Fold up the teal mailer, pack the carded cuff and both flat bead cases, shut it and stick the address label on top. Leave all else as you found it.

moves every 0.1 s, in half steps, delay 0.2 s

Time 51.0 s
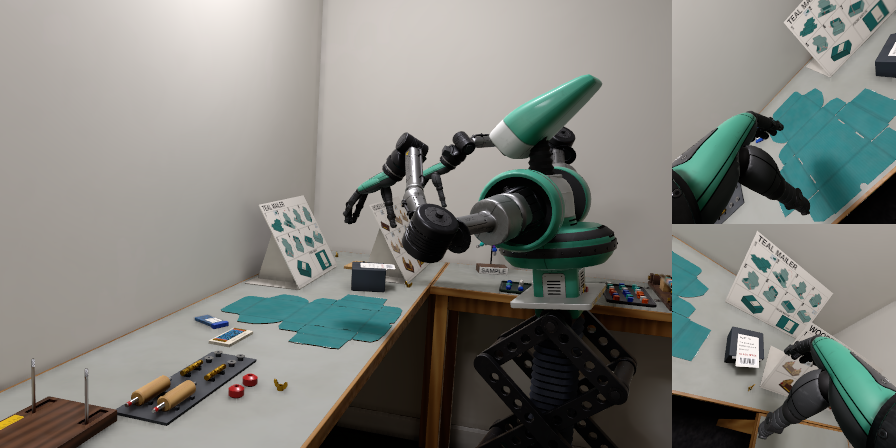C508 R575549755500600500413500549096t515488623i521606624m504606625r487607622l472604602e679497767 L527552654499600501587501450096t515512623i521394624m504394625r488393622l472396602e551546567

hold
B502501505
B507505519
B514511538
B520516554
B524519563
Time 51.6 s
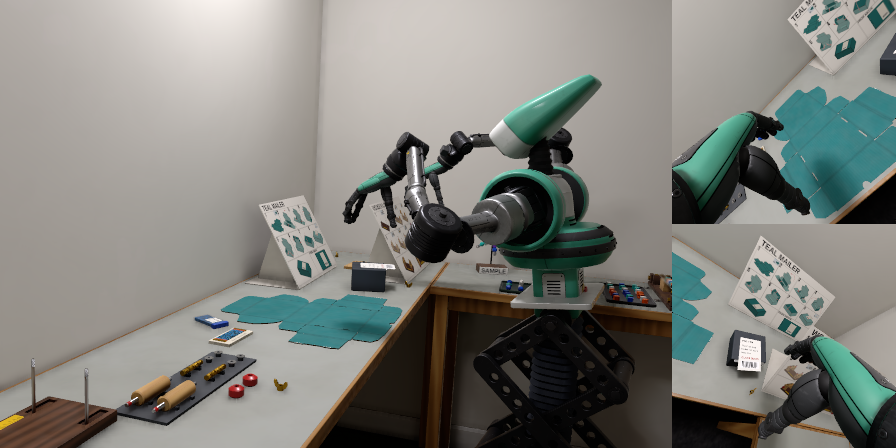C508 R568549751499600500410500544096t515488623i521606624m504606625r487607622l472604602e670497768 L525551648499600500589501455096t515512623i521394624m504394625r488393622l472396602e552546562

B525519565
B523518561
B518514551
B512510535
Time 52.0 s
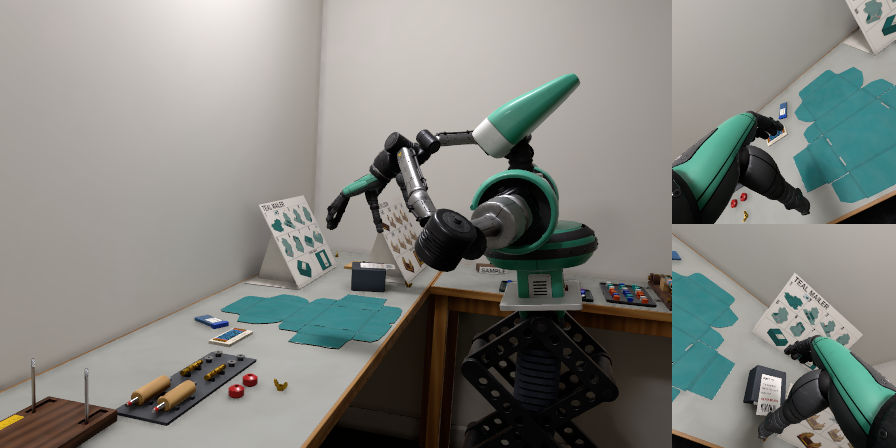C508 R538549733501600500404501528096t515488623i521606624m504606625r487607622l472604602e637497768 L514552623500600501596501471096t515512623i521394624m504394625r488393622l472396602e558546544

B505504516
hold
hold
hold
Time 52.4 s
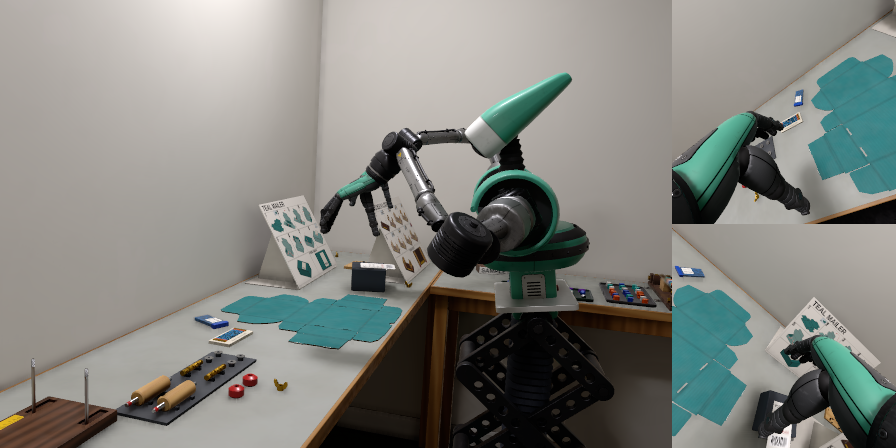C508 R529549725500600500402500521096t515488623i521606624m504606625r487607622l472604602e626496767 L512552614499600501597501477096t515512623i521394624m504394625r488393622l472396602e561546538

hold
hold
hold
hold
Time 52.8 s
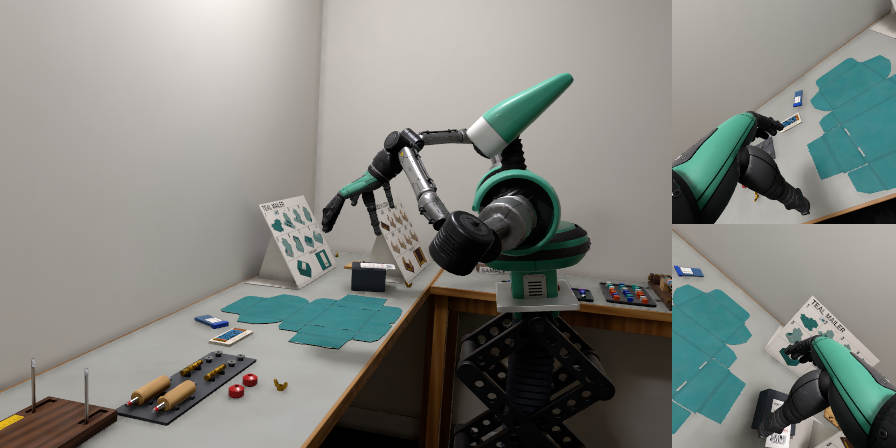C508 R530549725500600500402500522096t515488623i521606624m504606625r487607622l472604602e626497767 L513552615499600501597501477096t515512623i521394624m504394625r488393622l472396602e561546538

hold
Rm500499500
Ri498500500m500485500r500492501l500499501
Ri496500500m500453485r500462496l502480507
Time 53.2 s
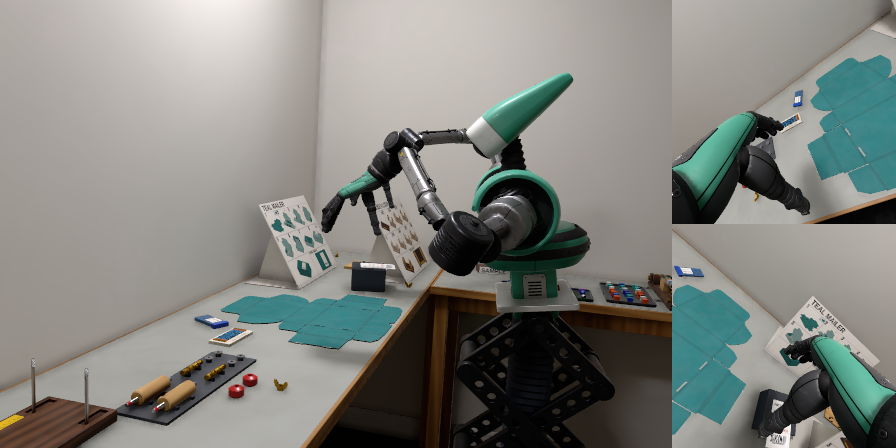C508 R530549725500600500402500522096t515488623i521606624m504606625r487607622l472604602e626497767 L513552615499600500597501477096t515512623i521394624m504394625r488393622l472396602e561546538

Ri495500500m501446465r502438471l505448498
Rm502461454r502449450l507439471
Ri498500500m502484466r503477453l505462452
Rl502489465
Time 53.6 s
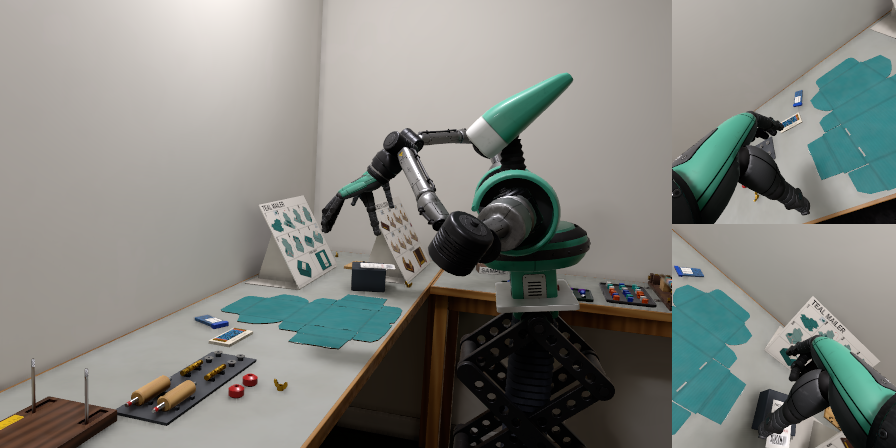C508 R530549725500600500402500522073t515488623i516604624m505548591r489544592l477550598e626497767 L513552615499600501597501477096t515512623i521394624m504394625r488393622l472396602e561546538

Rl500501484
Rr500500498
Rr500500499
Rl500500499 Li501500500r500508501l500501501
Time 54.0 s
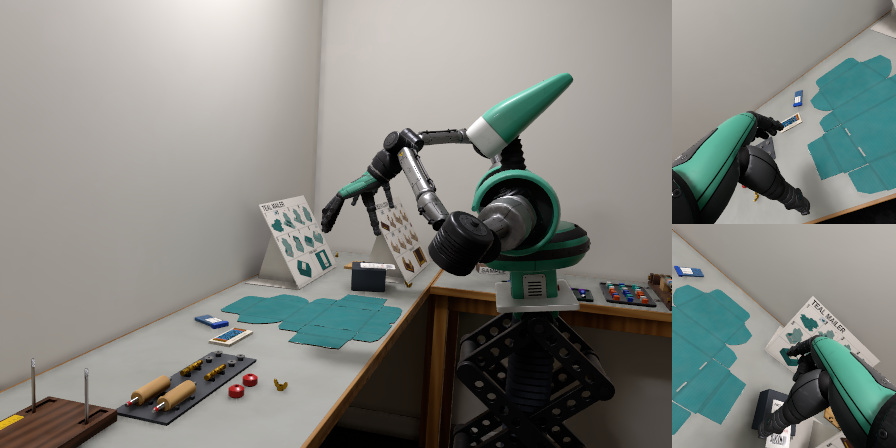C508 R530549725500600500402500522072t515488623i515606624m506543575r490540567l479539561e626497767 L513552615499600501597501477096t515512623i521394624m504394625r488393622l472396602e561546538

Li502500500m501500500r500538496l502520507
Li502500500m502500500r502562471l505552498
Lr502551451l507561471
Lr503523453l505538452
Ll502511465
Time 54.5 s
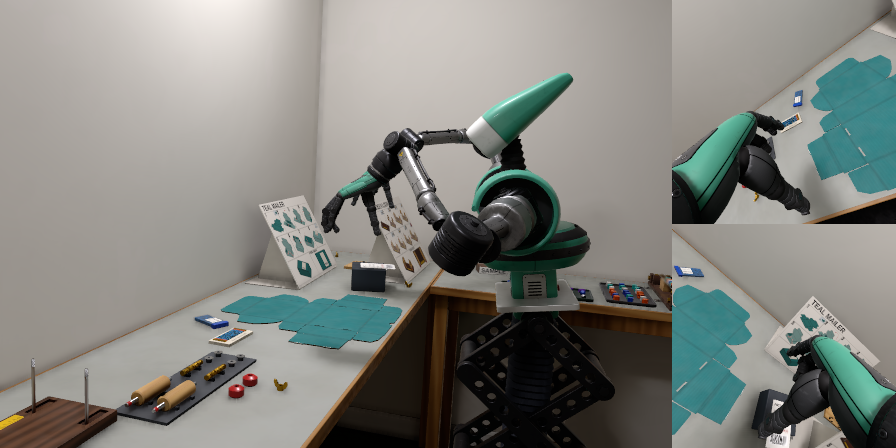C508 R530549725500600500402500522072t515488623i515606624m506543575r490540567l478539560e626497767 L513552615499600501597501477096t515512623i523395624m505394625r488449604l475437606e561546538

Ll500499484
Lr500500498
R501500503 Lr500500499
R501498513499502502500 Ll500500499
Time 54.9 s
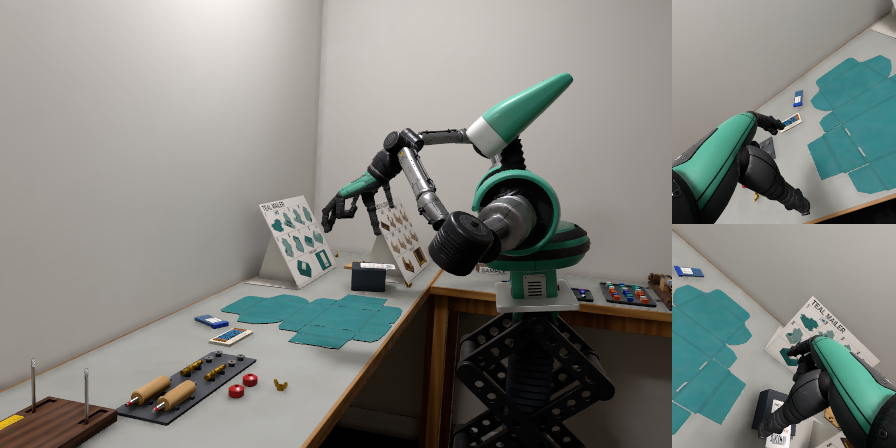C508 R530549725500600500402500522072t515488623i515606624m506543575r490540567l478539560e626497767 L513552615499600501597501477096t515512623i523394624m506394625r490460567l479461561e561546538

R501498531500506504500
R502498554500512504500e525522513
R504500574501516507500e534532517
R509506587499518508500e542548523
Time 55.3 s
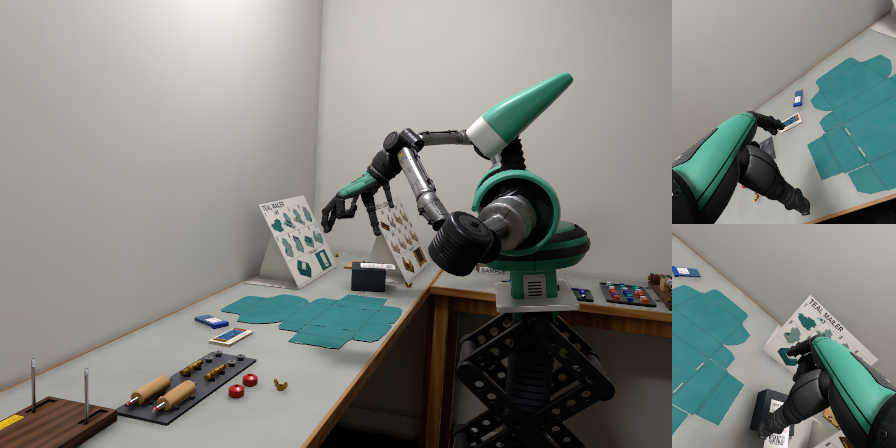C508 R530549729498600500403498524072t515488623i515606624m506543575r490540567l478539560e629500769 L513552615499600501597501477096t515512623i523394624m506394625r490460566l478461560e561546538

R511514593499518508500e544564529
R511528593497518507500e535578529
R509542583498516505500e527590527
R504554565496512505500e514600524
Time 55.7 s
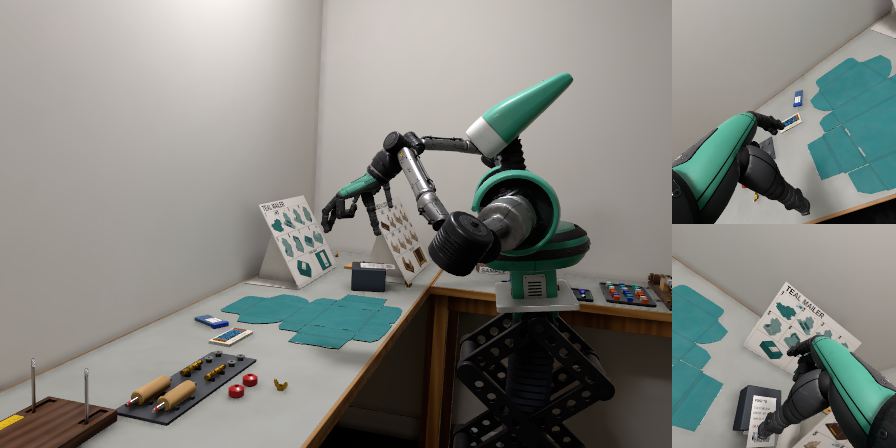C508 R532550747493600499407494536072t515488623i515606624m506543575r490540567l478539560e637513774 L513552615499600501597501477096t515512623i523394624m506394625r490460566l478461560e561546538

R495564541495506502500e500604520
R483568514497500503500e481604513 Le499500502
R471570487497496501500e465598509
R463566461500490500500e445594502
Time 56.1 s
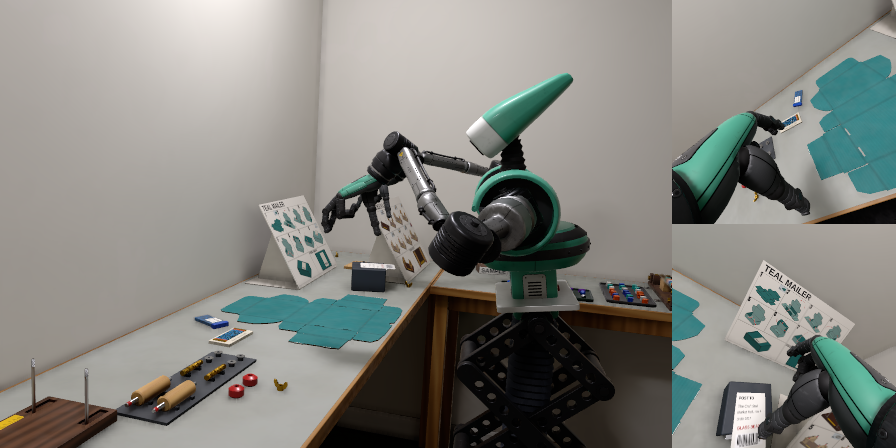C508 R531562759490599495410493542072t515488623i515606624m506543575r490540567l478539560e637534778 L513552615499600501597501477096t515512623i523394624m506394625r490460566l478461560e561546538

R453552439504484502500e434582497
R451544428506480501500e428572490
R453530424510480502500e430554486
R458520422511480505500e434536486
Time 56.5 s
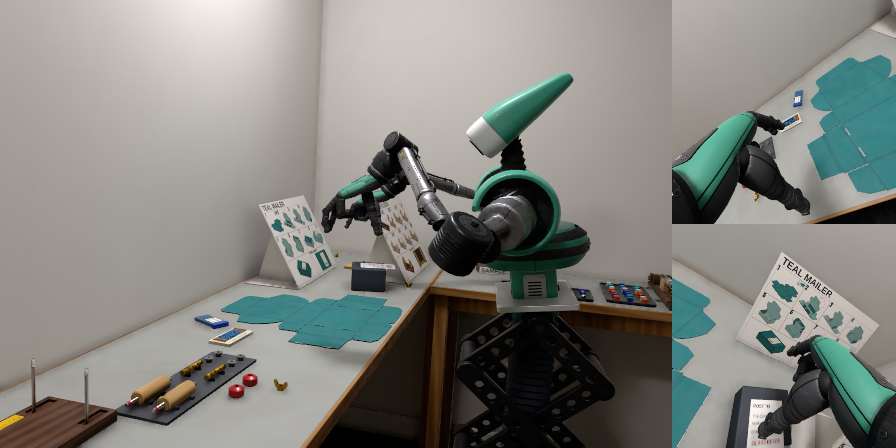C508 R523574750489599495407492535072t515488623i515606624m506543575r490540567l478539560e625551778 L513552615499600500597501477096t515512623i523394624m506394625r490460566l478461560e561546538

R466512428509482504500e442524487
R473506442507486503500e453516488
R480504461505490502500e467510490
R490502478504494502500e483504494
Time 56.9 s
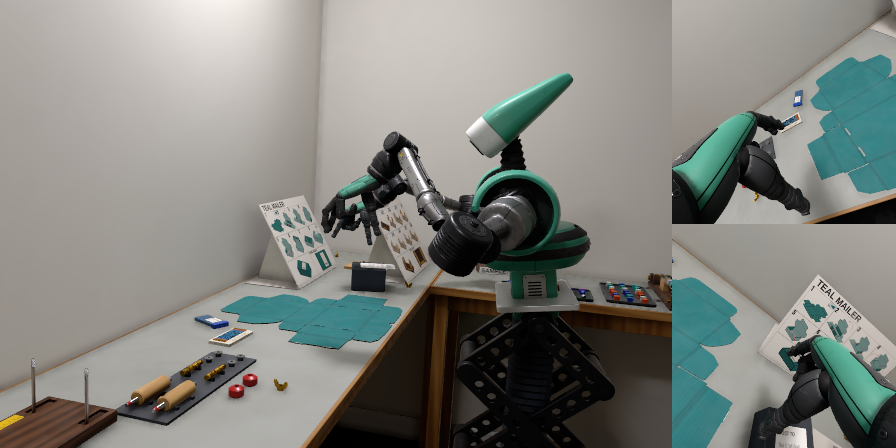C508 R514578735488599500403488521072t515488623i515606624m506543575r490540567l478539560e612557775 L513552615499600500597501477096t515512623i523394624m506394625r490460566l478461560e561547538

R498500490
hold
hold
R497500501 L500500500500502500500i500502501
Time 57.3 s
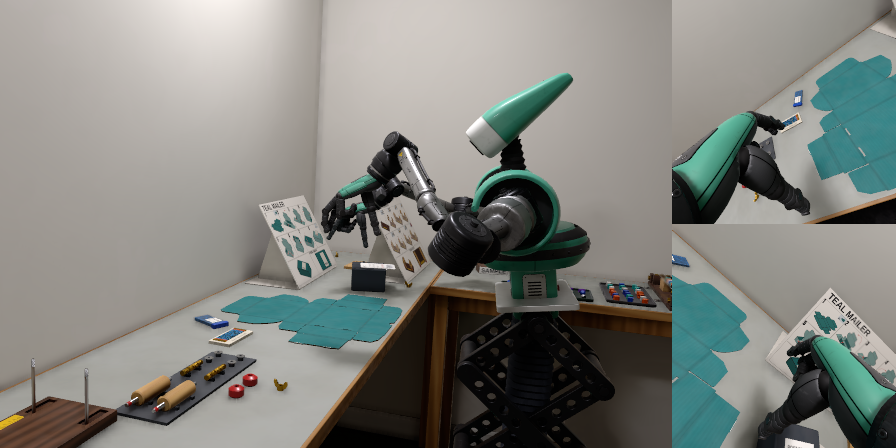C508 R512579731487599502402487517072t515488623i515606624m506543575r490540567l478539560e610558774 L513552615499600501597501477096t515512623i523394624m506394625r490460566l478461560e561546538

R485508495498506495500t500506502i500495502 L503504503498516504500t500494501i500509501m500506500
R467520490498512490500t500511502i500489502 L504512511497532507500t500489501i500514501m500512500
R441540480497516488500t500511501i500489501 L505532524496544509500t500489501i501512500m500512500
R416554471496516489500t500510499i500488496 L507552538495552511500t500488500i501510500m500512500
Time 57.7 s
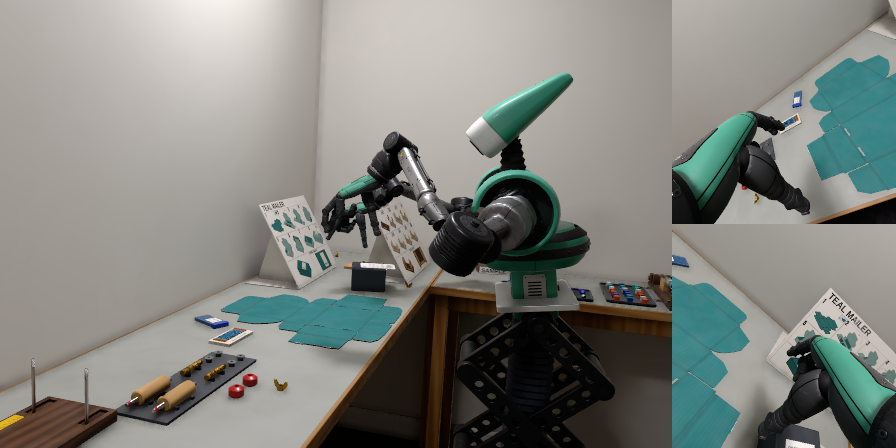C508 R510580730489599502403489520067t515491624i515602625m506543575r490540567l478539560e605560772 L513552615497600500595502470094t515508624i523402626m506398625r490460566l478461560e563546537

R397566465496516489500t500508495i500490491 L510574555494560513500t500489500i500504500m500511500
R387574463497518488500t499510490i500488484 L513590569494562513500t500495500i500504500m500505500
R384578461496520485500t501512483i501489486 L516600577496564514500i500500499m501500500
R384576461495520487500t501510487i500497493 L518602578495566515500t500493500i500504500m500502500r500500499l501500499
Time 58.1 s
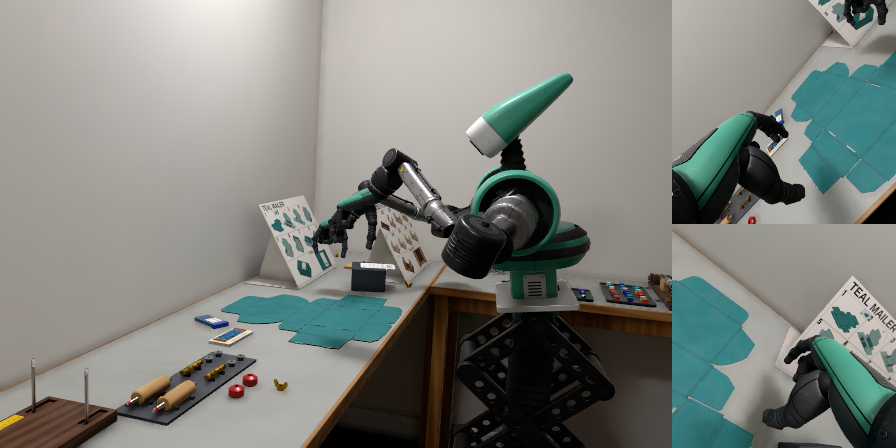C508 R493591724498600499405498531043t515506622i515584619m506543575r490540567l478539560e585567758 L514564624489599498577507437065t515493624i524413626m506413625r490460566l478461560e566549535

R393570465495518487500t500504493i500497498 L517600575495568515500t500498500i500502500
R406560469496516489500t500503497 L516598573495568515500t500496500i500503500
R429544477499514493500t500501499i500498499r500500499 L516594568495568515500t500501500i500499500
R452530485499510497500t500505499i501495499m500500498r500500498l501500498 L515588566493566515500i500499500
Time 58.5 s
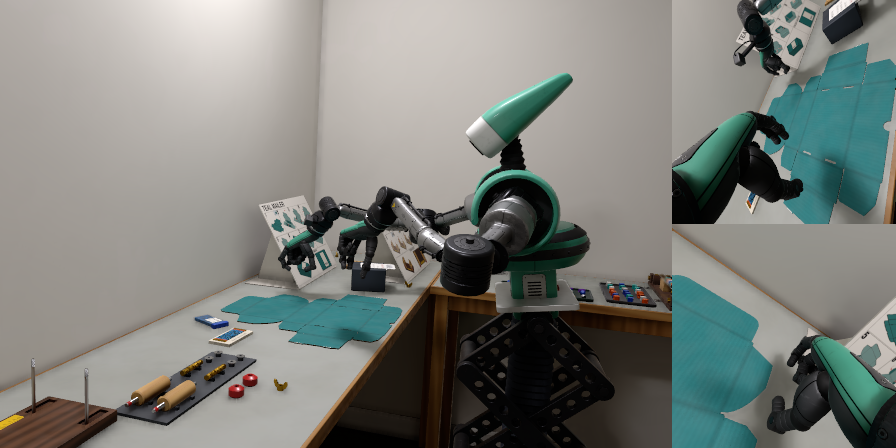C508 R471606717510599495410511543028t516517607i516576608m506543575r490540567l478539560e566565736 L517584640479598501539510409059t515490624i524416625m506415625r490460566l479461559e564561540

R476516494500506500500t500501500i500499500m500500499r499500500l500500499 L513578559494560513500
Rt500503499i500497499m500500499r500500499l500500499 L512564551495552511500r500500501
Rt500499500i500502500m500500501r500500501l500500501 L508548536498538510500
L505532524499526506500
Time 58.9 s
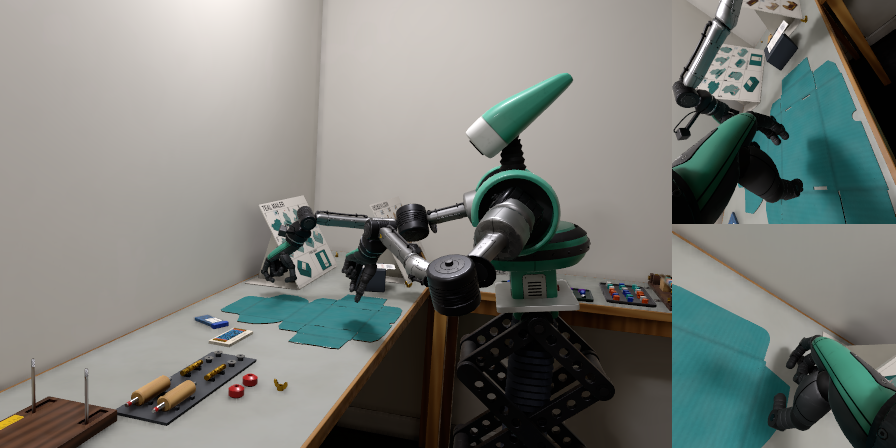C508 R462612714512599494414514548023t516520606i517573607m506543573r490540565l479539559e561562726 L519601653471595508495507400059t515490624i524416625m506416625r490460566l479461559e559571549

L504516511499514502500
hold
hold
hold
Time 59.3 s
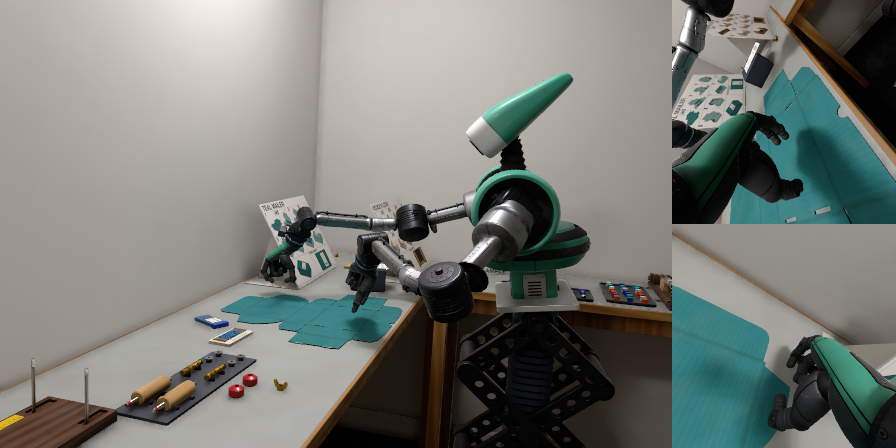C508 R462612714512599494414513548025t516519606i517575607m506543574r490540566l479539560e561562726 L520607658469594512479505402060t515490624i524416625m506416625r490460566l479461559e558573552

hold
R499514502 L498514504
R496528505 L498528505e500504504
R496536505 L497536507
R496530505 L495530506
R498520504 L498520504
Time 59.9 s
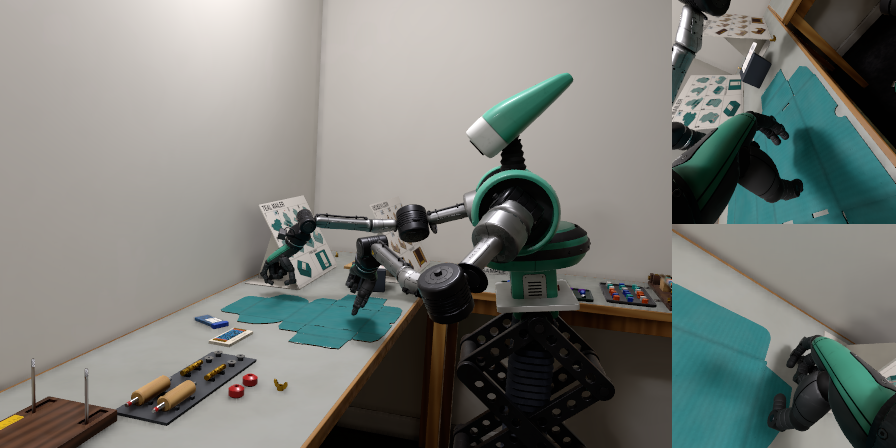C508 R462616714512599494413514548025t516519606i517575607m506543574r490540566l479539560e561563725 L520611658470595512479505402060t515490624i524416625m506416625r490460566l479461559e558574552

hold
hold
hold
hold
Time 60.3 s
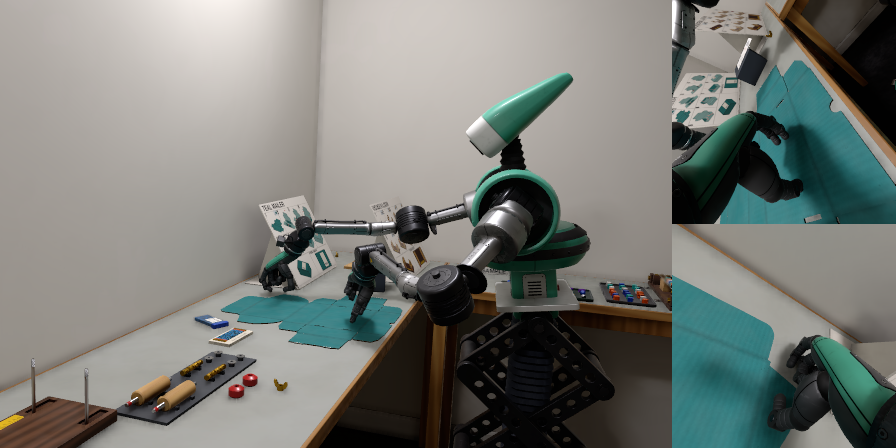C508 R461619715512599494413513548025t516519606i517575607m506543574r490540566l479539560e561563724 L519614659470595512479505402060t515490624i524416625m506416625r490460566l479461559e559575553

L500500500
L500508500
L502518501
L502522501
L500522500
L499524497
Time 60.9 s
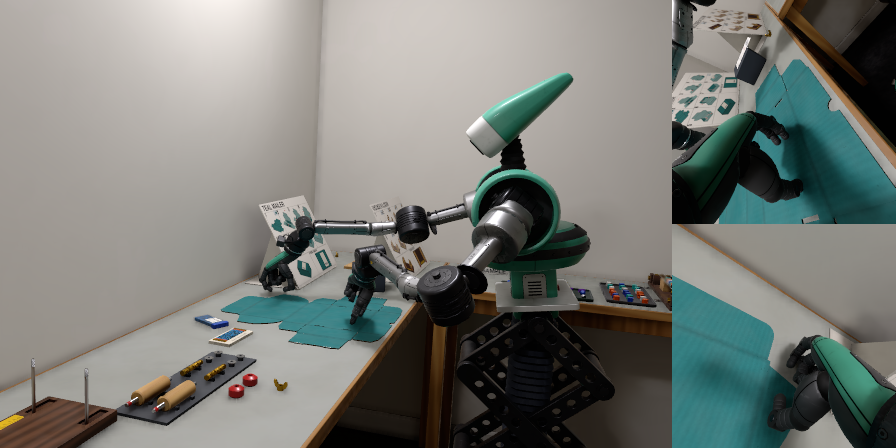C508 R461619715512599494413513548025t516519606i517575607m506543574r490540566l479539560e561563724 L519616659470594512479505402060t515491624i524416625m506416625r490460566l479461559e559576553

L497526497
L497526497
hold
R496502500 Lt503498501
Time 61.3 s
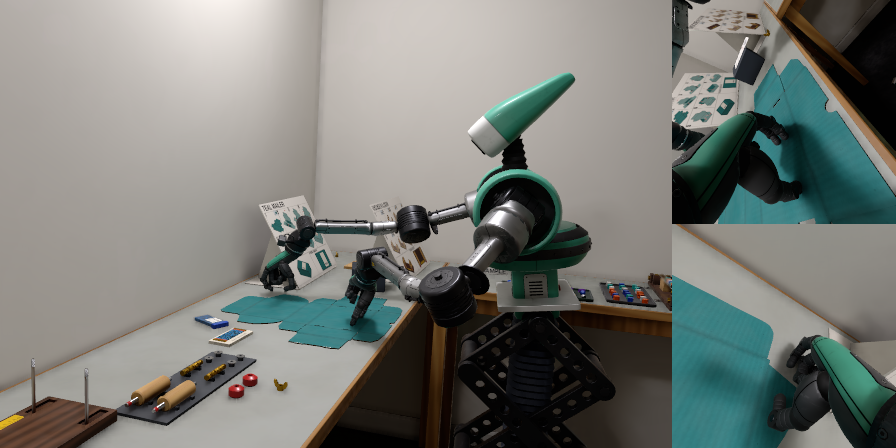C508 R462619715512599494413513548025t516519606i517575607m506543574r490540566l479539560e561563724 L520617659468594512479505402061t513492624i523416625m506416625r490460566l479461559e559576553

Lt504498501
R496502500 L495528498i502499501
R496506500 L495530498t505498501
R496512500 L495532496
R497514501 L495532496t505497500
R497516501 L495532496499500497500t505497500
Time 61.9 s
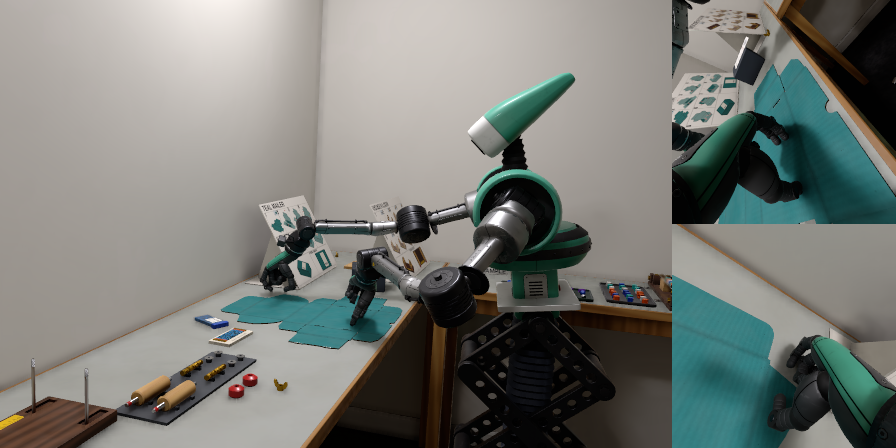C508 R462619715512599494413513548025t516519606i517575607m506543574r490540566l479539560e561563723 L520617660468594512479505402061t513492624i523417625m506416625r490460566l479461559e559576553

R496516500 Lt506496500i502498500
R496514500
R496512500 Lt506496501
R497510501 Li502499500
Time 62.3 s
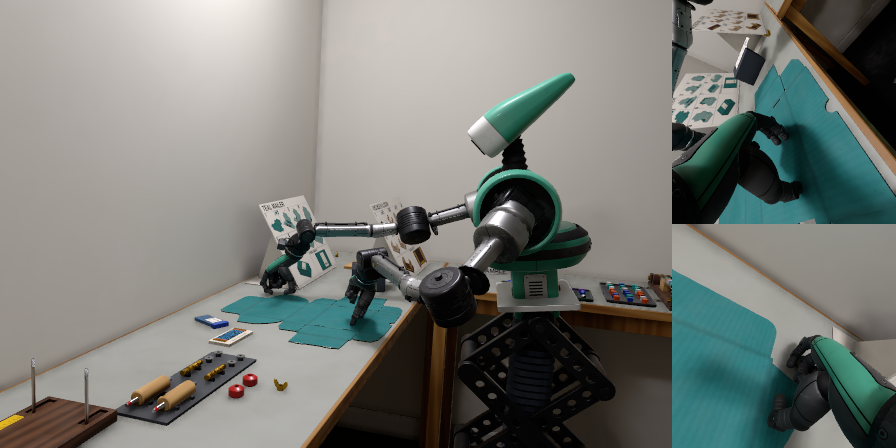C508 R462622715511599494413513548025t516519606i517575607m506543574r490540566l479539560e561564722 L520617659468594512479506402061t513492624i523416625m506416625r490460566l479461559e559576553

R496510500 Lt507496501
hold
R496508500 Li502499501
Lt507496501
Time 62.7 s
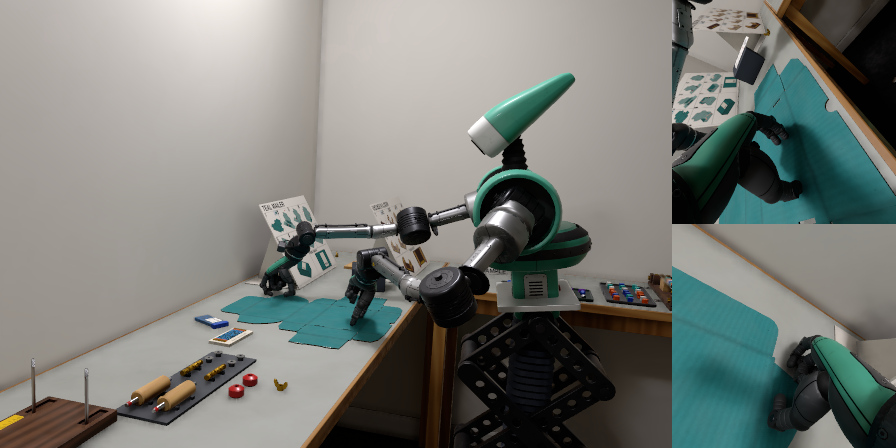C508 R462623715511599494413513548025t516519606i517574607m506543574r490540566l479539560e561564722 L520617659468594512479505402061t514491624i524416625m506416625r490460566l479461559e559576553

Ri499501501
Ri499501502 Lt508495501
R498508499
R502508496
R508508493 Lt508495500
R509510489 Li502499500
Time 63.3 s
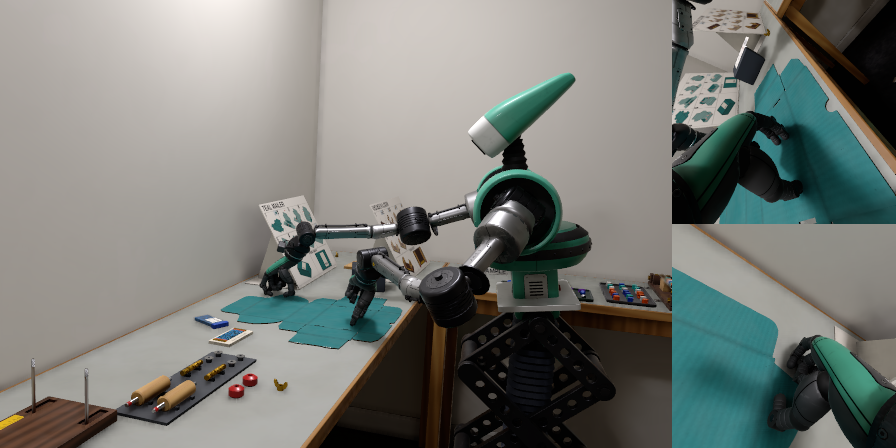C508 R462623715511599494413512548025t516519606i516574607m506543574r490540566l479539560e561564722 L519616659468594512479505402060t514491625i524416626m506416625r490460566l479461559e559576553

R508510493
R505510494 Lt508495500
hold
R502510496
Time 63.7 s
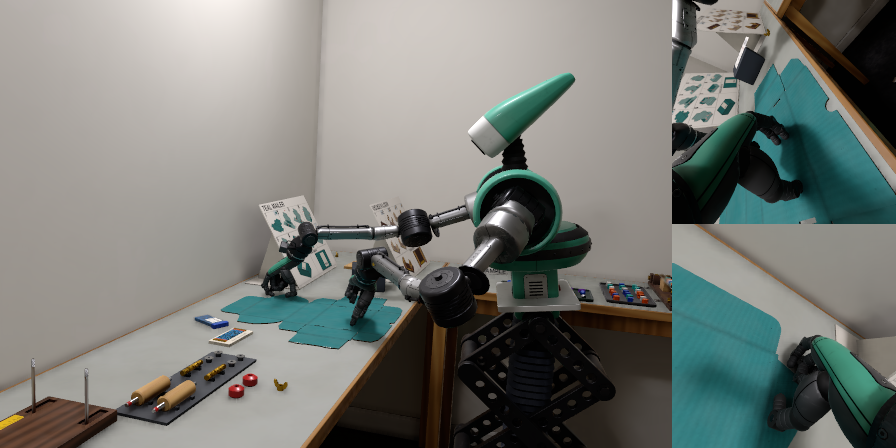C508 R464623713511599494413512548025t516519606i516575607m506543574r490540566l479539560e563566724 L519616659468594512479505402060t514491624i524415625m506416625r490460566l479461559e559576553

R502510496
R502510496 Lt509495501
R502510496
R503510497i500498501 Lt509494501
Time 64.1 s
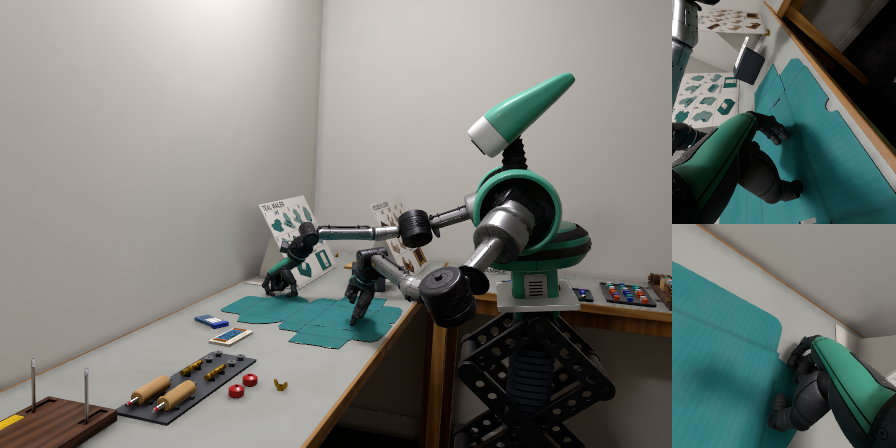C508 R464623713510599494413512549026t516519606i516576608m506543574r490540566l479539560e563567725 L519616659468594512479505402061t514491624i524416625m506416625r490460566l479461559e559576553

Ri500497501 Lt509494500i501499501
R502512496
Ri500495500
Ri500494500
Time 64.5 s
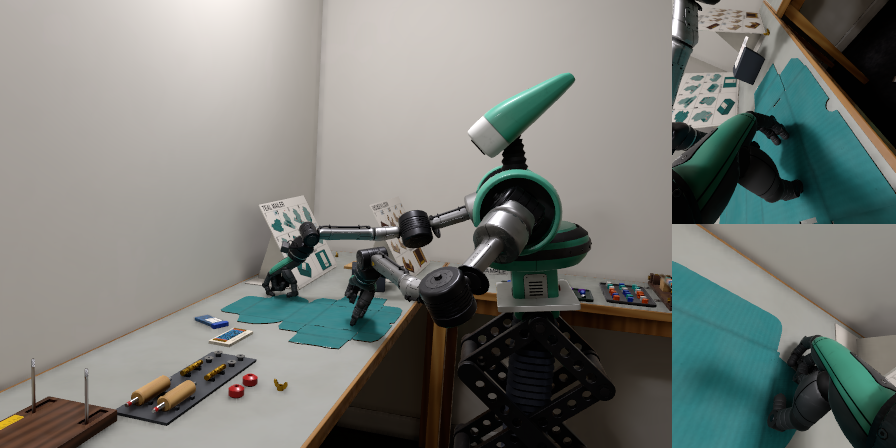C508 R464623712510599494413512548027t516519606i516578608m506543574r490540566l479539560e563567725 L519616659468594512479505402060t515491624i524416626m506416625r490460566l479461559e559576553

Ri501494500
Ri501493500
R505512494
R506510492i501492500 Li500499500
R505512494
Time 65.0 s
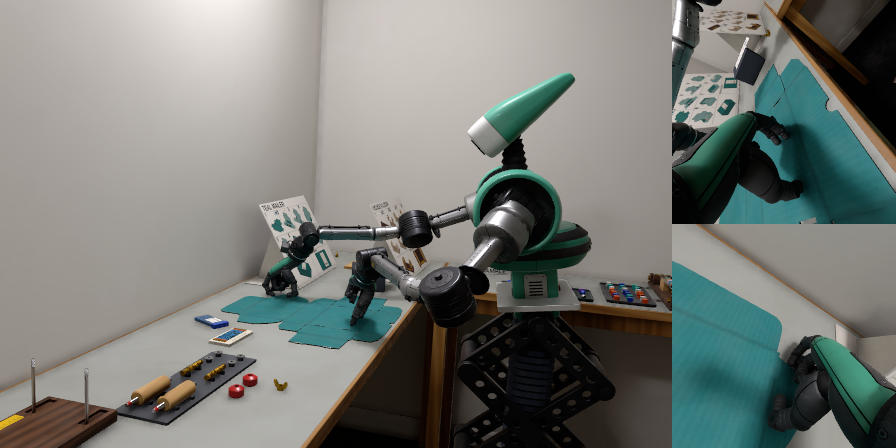C508 R464623712510599494413512549027t516519606i516577608m506543574r490540566l479539560e563567725 L519616659468594512479506402060t515491624i524416626m506416625r490460566l479461559e559576553

Ri501490499
Ri501489498 Lt510493501
Ri502488498
Lt510493500
R502512495i502487497
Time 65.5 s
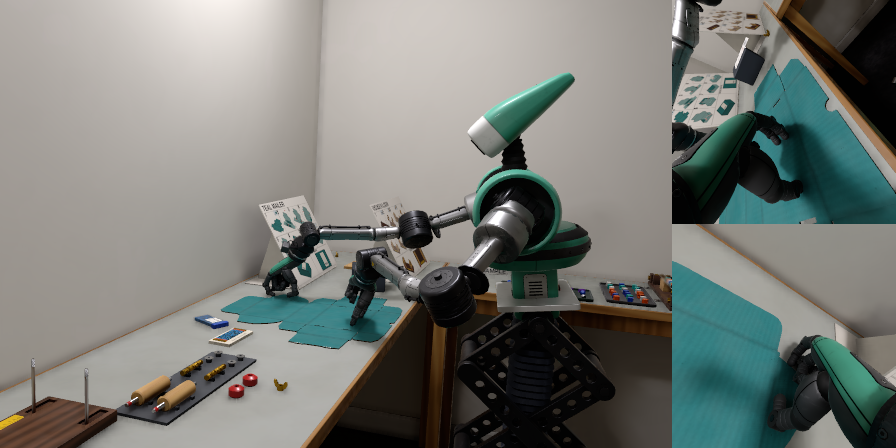C508 R464623712510599494413512549027t516519606i516578608m506543574r490540566l479539560e563567725 L519616659468594512479505402060t515491625i524416626m506416625r490460566l479461559e559576553

Li500499500
Ri502487497
Ri502486497
hold
R505508494499498497500i502486497 Lt510492500
R508498493500498504500i502485497
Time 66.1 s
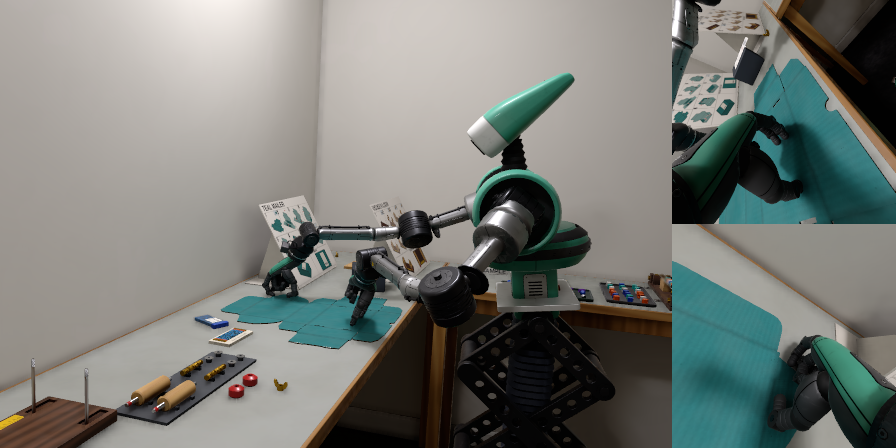C508 R464623713511599494414512549026t516519606i516577608m506543574r490540566l479539560e563567725 L519617659468594512479505402061t515491624i524415625m506416625r490460566l479461559e559576553

R510484491503498512500
R513472490505500518500 Li501500500
R516470489504500520500i503483494 Lt510492501
R516470488506498520500 Li500500501
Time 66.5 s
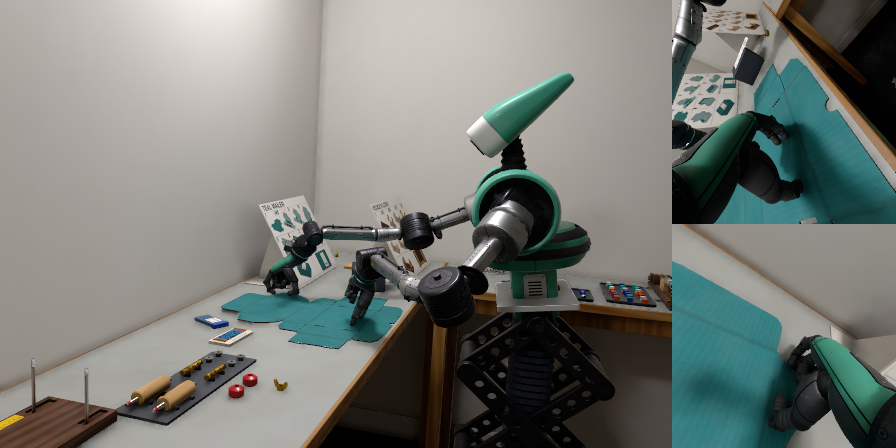C508 R465619713503600497413504549027t516519606i516578609m506543574r490540566l479539560e566570730 L519616659468594512478505402061t515491624i524415625m506416625r490460566l479461559e559576553

R520472485506498520500i503482493 Li499500501
R521472483506498520500
R523474482504498520500i503481492 Lt510491500
R526476481504498520500
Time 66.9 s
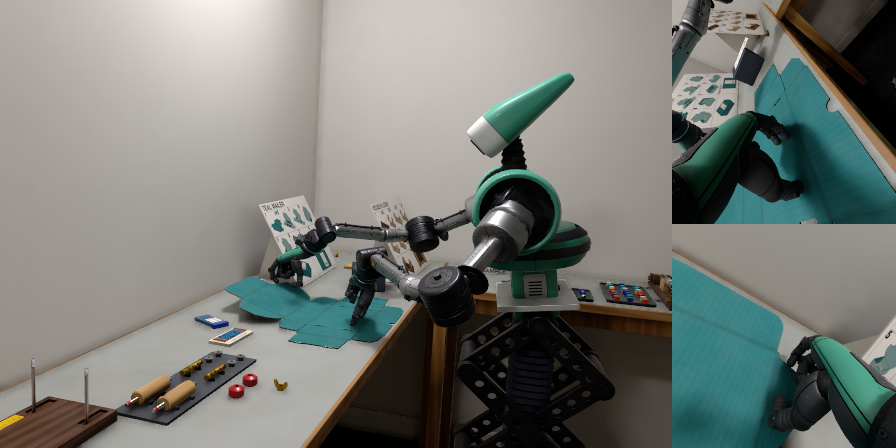C508 R467611712487599501414488549027t516519606i516578609m506543574r490540566l479539560e572573738 L519616660468594511479504402061t515491625i524415626m506416625r490460566l479461559e559576553

R529480480507498518500i504481491 Lt503495500i500502500m500502500r500500499
R527482479507498518500 Lt501492500i500504500m500504500r500500497l500500498
R524486480504496515500i503483493 Lt500492500
R514498482502496510500 Lt501492500r500500497l500500497
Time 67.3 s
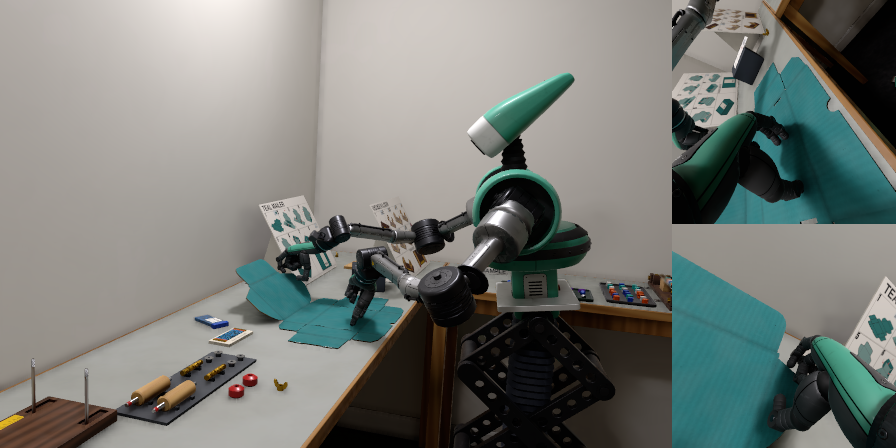C508 R472605712472596506417473549025t516519606i517574606m506543574r490540566l479539560e577575743 L520617660468594511479504402060t515492624i523416625m506418625r490460565l479461559e559576553

R506508483 Lt501493500m500499500r500500497
Ri502488496 Lt502494500i502502500l500499498
Lt502495500m500498500r499499498
R498512484i502489497 Lt502496500i502501500r499499500
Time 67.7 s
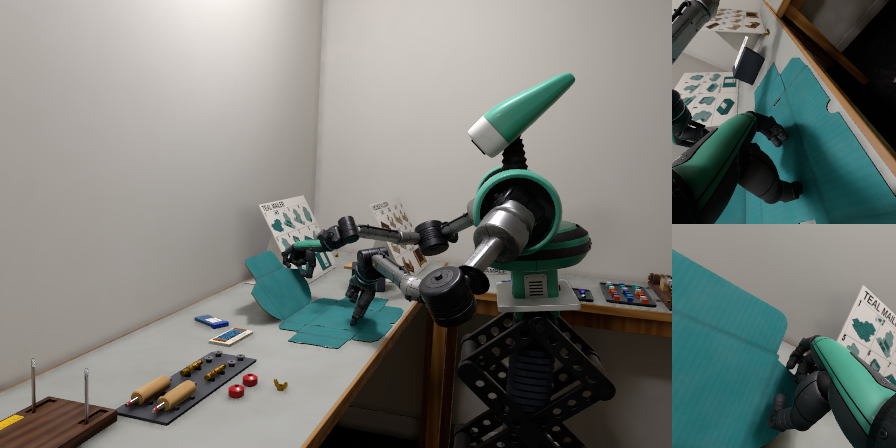C508 R473603711467594507418468548023t516519606i517571605m506543574r490540566l479539560e579576745 L520617660468594511480505402060t513493624i522416625m506418625r490460561l479460555e559576553

R487510490500496496500 Lr500500501l500500501
R474508495500496491500i501490497e481486489 Lt502496501m500499500r500500502l500501502
R462512503496498479500i500500501e464476477 Lt502497501r500500502
R457522507490500465500i498510504e452468461 Li501501501r500500502l501500502
R456534506486500452500i498511504 L495532496
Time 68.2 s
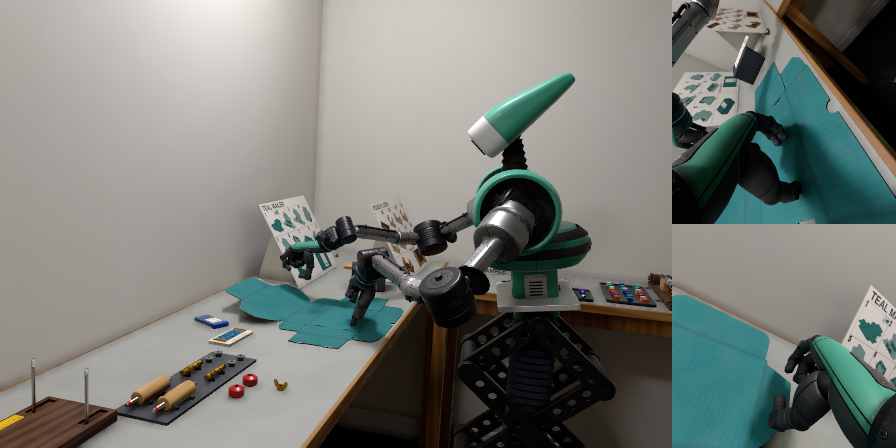C508 R470603710471595506416472547019t516519606i519562603m506543574r490540566l479539560e575574742 L520617659468594511480505402060t513491624i522415625m506417625r490460562l478461556e559576553

R456536505485498450500 Lr500500501
R464532502486498457500
R473526501491498467500i500501500 Li502501500
R484516502495500482500i500501500
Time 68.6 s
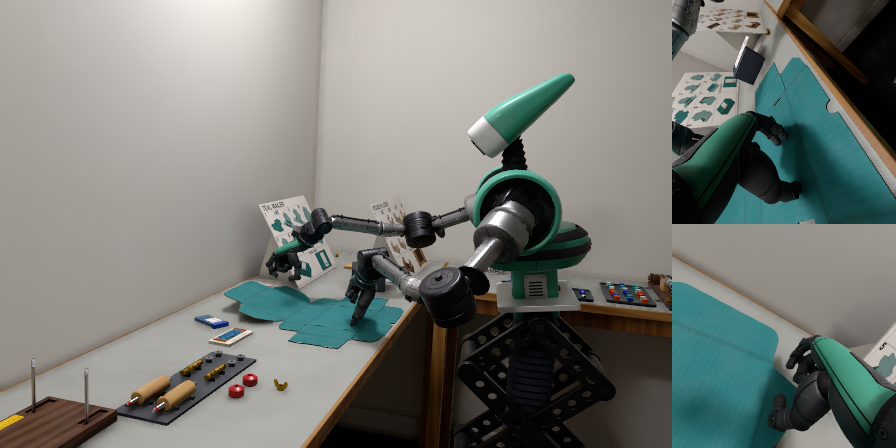C508 R463610711503600496412504547024t516519606i516573608m506543574r490540566l479539560e563564728 L520617659468594512480505402061t513492624i522415625m506417625r490460564l479460558e559576553

hold
hold
hold
R496506500
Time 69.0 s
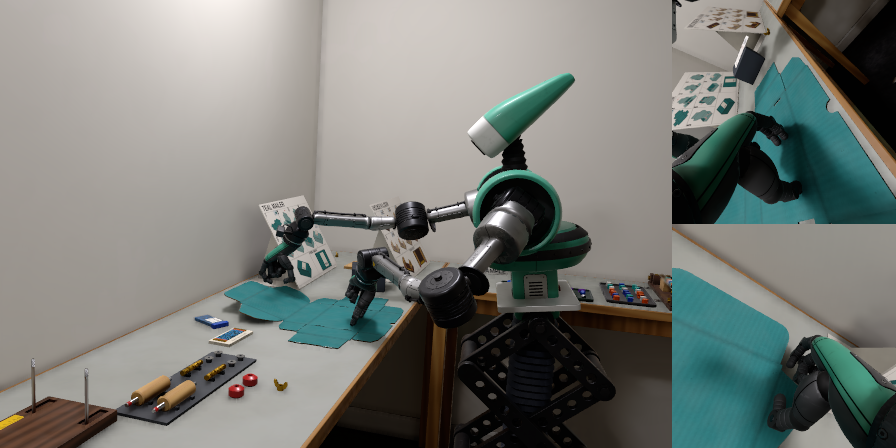C508 R462612711514599493413516547025t516519606i516574608m506543574r490540566l479539560e560560722 L520617659468594511480505402061t513492624i522415625m506417625r490460564l479460558e559576553

hold
R497514503
R500530511499502497500
R505540513497504497500 Lr500500501
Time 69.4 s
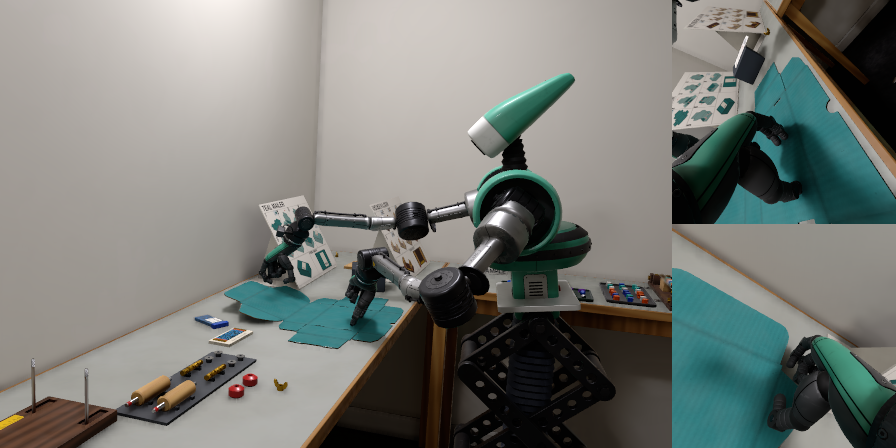C508 R462612711514599493413515547025t516519606i516574608m506543574r490540566l479539560e560561722 L520617659468594511480505402061t513492624i522415625m506417625r490460564l479460558e559576553

R509538509498504495500
R517524501496504494500 Ll500500501
R525508494494502495500
R527484493491500496500
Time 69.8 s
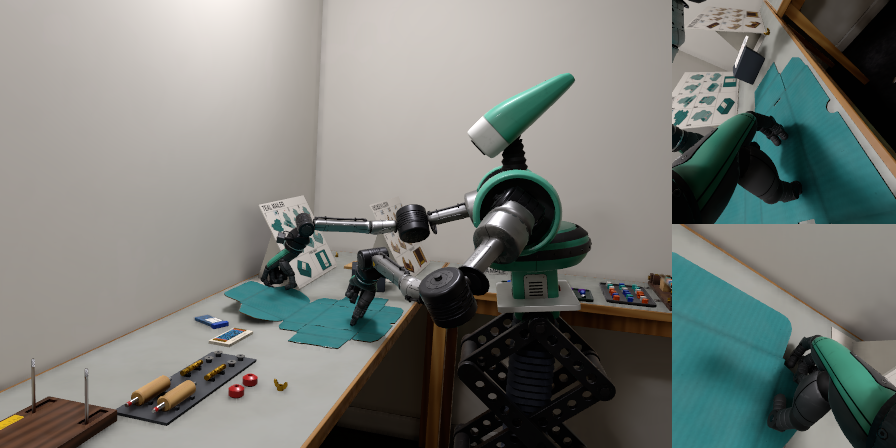C508 R464619713516598491414518549025t516519606i516575608m506543574r490540566l479539560e561564723 L520617660468594511480505402061t513492624i522415625m506417625r490460565l479460558e559576553

R526458492492498499500
R527440493491490500500
R536436494491478505500i500497499e530506561
R540438498490464507500
